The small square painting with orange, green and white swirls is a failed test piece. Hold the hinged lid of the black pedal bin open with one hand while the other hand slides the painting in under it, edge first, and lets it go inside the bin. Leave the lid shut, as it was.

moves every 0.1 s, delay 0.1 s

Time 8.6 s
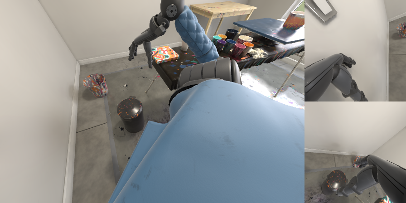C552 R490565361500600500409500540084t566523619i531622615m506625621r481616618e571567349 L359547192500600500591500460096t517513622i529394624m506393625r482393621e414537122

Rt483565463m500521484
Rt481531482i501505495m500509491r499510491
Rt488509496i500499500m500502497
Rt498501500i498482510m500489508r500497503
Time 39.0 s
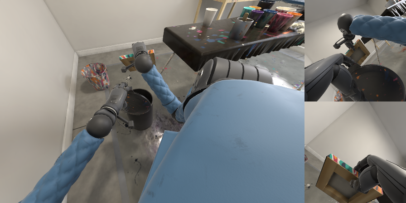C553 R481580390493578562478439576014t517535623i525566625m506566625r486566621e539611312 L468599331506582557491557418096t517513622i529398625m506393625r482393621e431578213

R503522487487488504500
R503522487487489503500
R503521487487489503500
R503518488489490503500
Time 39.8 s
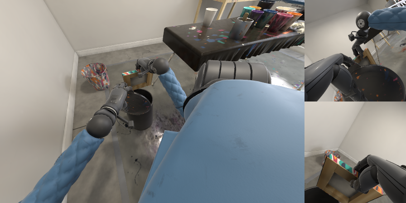C553 R482597381473592529460461583014t517535623i525566625m506566625r486566621e551611307 L468599331506582557491557418096t517513622i529398625m506393625r482393621e431578213

hold
R500497499
hold
hold
hold
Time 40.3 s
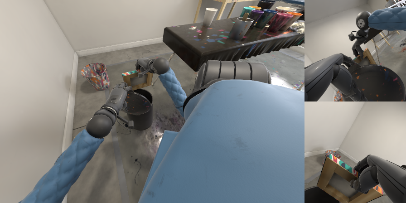C553 R482598381473592530460461583014t517535623i525566625m506566625r486566621e551611307 L468599331506582557491557418096t517513622i529398625m506393625r482393621e431578213

R500498499
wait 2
R500498499500499501500t503523491i499483494m500491496r500495498
R499502498499496500500
R499507496498493499500
R498513494497489498500
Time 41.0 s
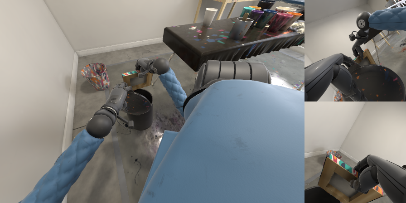C553 R481599380472592527457463582014t518534623i525566625m506565624r486565620e553611307 L468599331506582557491557418096t517513622i529398625m506393625r482393621e431578213

R497518492496485498500
R496519492496483498500
R496520492496484498500
R496523494496485498500
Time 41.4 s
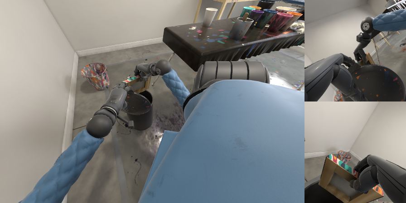C553 R480608377471594515438469572014t518534623i525566625m506565624r486565620e561607309 L468599331506582557491557418096t517513622i529398625m506393625r482393621e431578213

R496528497496485497500
R495532502497487496500
R495536505497488495500
R494537506497489495500
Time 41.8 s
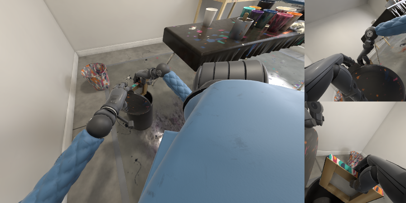C553 R477622376474597503423477559015t518534623i525566625m506565624r486565620e564604314 L468599331506582557491557418096t517513622i529398625m506393625r482393621e431578213

R494537506497489495500
R495537505497490495500
R495538505498490496500t502525490r500498500
R495539503499491496500e483501510
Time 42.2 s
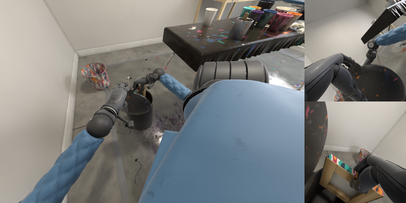C553 R475638378481598496413485548015t518534623i525566625m506565624r486564620e563602319 L468599331506582557491557418096t517513622i529398625m506393625r482393621e431578213

R496539501499492496500e481504507
R496539499499493497500r500496499
R496539500500493497500
R496538500500492496500
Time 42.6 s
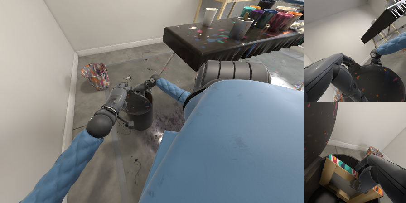C553 R473659379488599491407492535014t517534623i525566625m506565624r486565621e554603323 L468599331506582557491557418096t517513622i529398625m506393625r482393621e431578213

R496539500500492496500
R496538500500493497500
R496537499500493497500
R497529499500494497500
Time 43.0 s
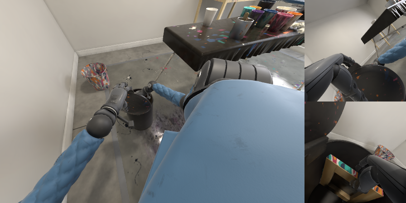C553 R472677379495599489403498524014t517534623i525565625m506565624r486565621e542603327 L468599331506582556491557418096t517513622i529398625m506393625r482393621e431578213

R498520499500496498500
R499509499
hold
R501497500
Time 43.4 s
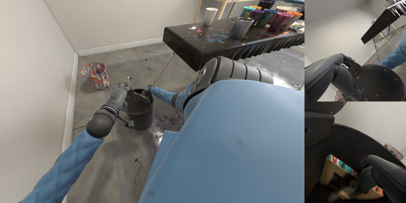C553 R471685379498599489402500519015t517534623i525565625m506565624r486565621e536603328 L468599331506582557491557418096t517513622i529398625m506393625r482393621e431578213

R501497500
hold
hold
hold
hold
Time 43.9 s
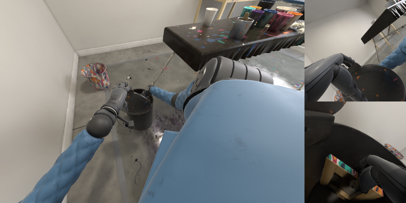C553 R471685379498599489402500519015t517534623i525565625m506565624r486565621e536603328 L468599331506582557491557418096t517513622i529398625m506393625r482393621e431578213

R501496500
hold
R501497499
hold
hold
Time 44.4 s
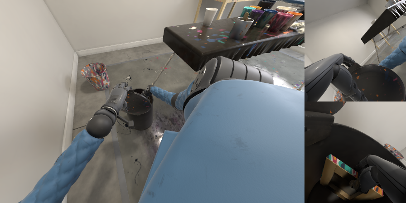C553 R471685379498599489402500519015t517534623i525565625m506565624r486565621e536603328 L468599331506582557491557418096t517513622i529398625m506393625r482393621e431578213

R500498500t501513496i499492498m500496499r500498499
Rt500501500i500499500m500499500r500499500
R500498499t500499500i500501500m500501500r500501500
R501497499t500499500i500502500m500502500r500502500
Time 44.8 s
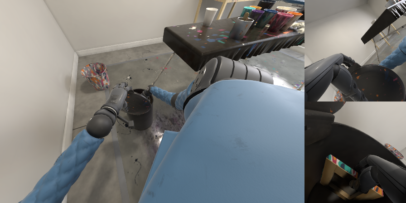C553 R471686380498599489402500519017t517532624i525566625m506566625r486565621e536603328 L468599331506582557491557418096t517513622i529398625m506393625r482393621e431578213

R502489500500500499500t500499500i500502500m500503500r500503500
R505480500500499499500t500494500i500504500m500505500r500505500 Li499512503
R507467500502498498500t500488500i501509500m500510500r499510500
R510457501503497497500t500483500i501514500m500514500r499511500
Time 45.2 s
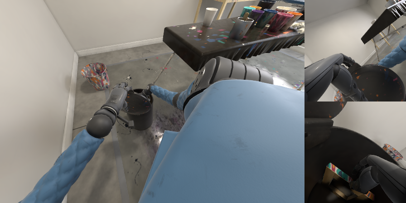C553 R472682380499599489402501519022t517530624i525569625m506569625r486568621e539603328 L468599331506582556491557418096t517513622i529398624m506393625r482393621e431578213

R513449501506495495500t500481500i502517500m500515500r499513501 Li499512502
R516448499508493493500t500481500i502518500m500517500r499516501e530487508
R523453495508495493500t500481500i501514500m500518500r499516500e533487503 Li499511502
R531461491508500495500t500485500i501516499m500517500r498518499e538488496 L500502498
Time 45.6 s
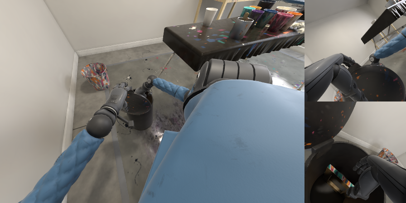C553 R479659380508600500401508511067t517506624i528591625m506590625r484587622e558597330 L468599331506582556491557418096t517513622i529399625m506393625r482393621e431578213

R540473486508505497500t500488499i501509500m500510500r499512499e544492483 L500498497
R546484483509508498500t500494499m500503500e545496470 L500493496
R550490481509510499500e543497461 L500487495
R551491481509510499500i500499500e540496455 L500482493
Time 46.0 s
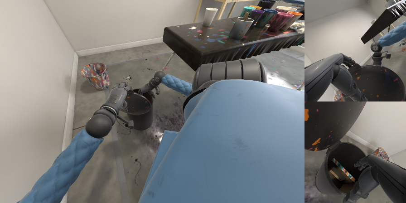C553 R497649374513598512403511521093t517492623i529602625m506602625r483602621e578594318 L468597330506583556491556418096t517513622i528402625m506393625r482393621e430576213

R552492481509511499500e535496451 L499485485
R552494481509511499500e530494448 L498492478i500499500e485497484
R551495481509510499500e525492446 L497503475i501488498e488502480
R548496482508510499500 L498513477i501487497e494510479
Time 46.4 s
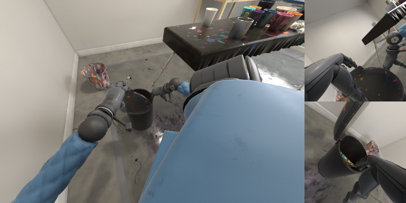C553 R520646367517596523408507537093t517492623i529601625m506602625r482602621e593590294 L467593324506583556491556418096t517513622i528406626m506393625r482393621e425576207

R540498485507508499500 L500527487i501491497e504517485
R529499489505506499500 L501535500e511519495
R516499494 L501531511
R505499498501501500500 L502524518
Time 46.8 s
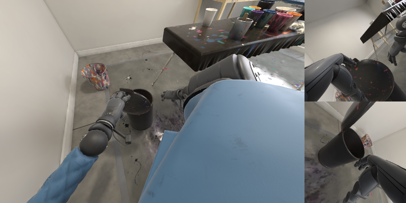C553 R534645362520593529412504547093t517492623i529602625m506602625r482602621e596587281 L467604320506583556491556418096t517513622i529398625m506393625r482393621e427582204

L504517522
L504515523500499500500
L503512524
L503512524
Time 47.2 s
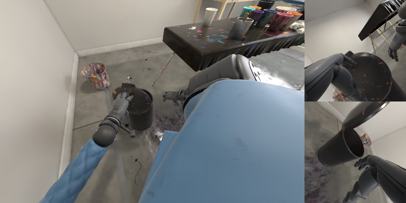C553 R535645361521593530412504548093t517492623i529602625m506602625r482602621e597587279 L468614330506583556491556418096t517513622i529399625m506393625r482393621e436584212

L503512524
L503512523
L503509518
L502505512
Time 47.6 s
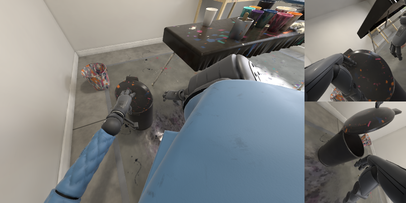C553 R535645361521593530412504548093t517492623i529602625m506602625r482602621e597587279 L469620341506583556491556418096t517513622i529399625m506393625r482393621e444583221

L500498501
L499492489
L498487479
L497483474
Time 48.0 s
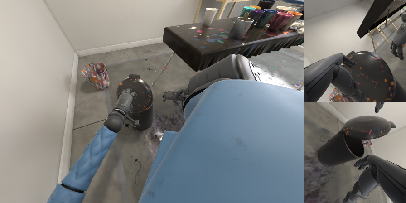C553 R535645361521593530412504548093t517492623i529602625m506602625r482602621e597587279 L469619341506583556491556418096t517513622i529399625m506393625r482393621e443583220

L496478470e475499476
L496474467e473495475
L497472465e475494474
L497473467e478494476
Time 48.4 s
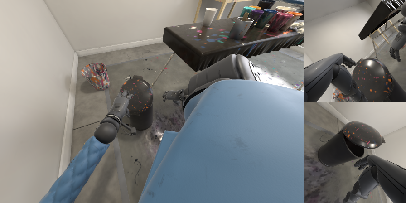C553 R535645361521593530412504548093t517492623i529602625m506602625r482602621e597587279 L467609327505583556492556418096t517513622i529399625m506393625r482393621e431583207

L497478473e483494481
L498484481e488495487
L499490490e493496494
Le497498498
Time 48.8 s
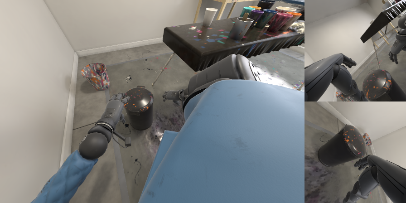C553 R535646361521593530412504548093t517492623i529602625m506602625r482602621e597587279 L466601317506583556492556418096t517513622i529399625m506393625r482393621e425582201

hold
L501499499
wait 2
R500500499
hold
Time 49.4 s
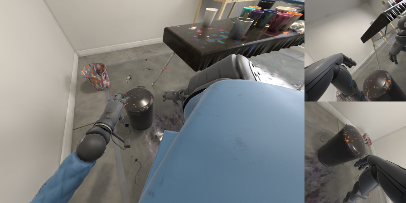C553 R535646361521593530412504548093t517492623i529602625m506602625r482602621e597587279 L466601316506583556492556418096t517513622i529399625m506393625r482393621e425582201

hold
hold
hold
hold
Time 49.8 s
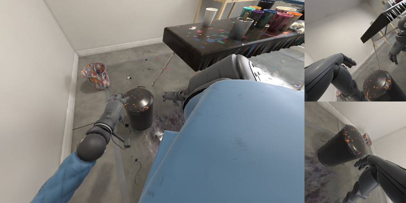C553 R535646361521593530412504548093t517492623i529602625m506602625r482602621e596587279 L466601316506583556492556418096t517513622i529399625m506393625r482393621e425582201

hold
hold
hold
hold
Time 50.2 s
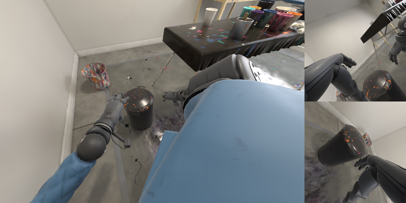C553 R535646361521593530412504548093t517492623i529602625m506602625r482602621e596587279 L466601316506583556492556418096t517513622i529399625m506393625r482393621e425582201

done
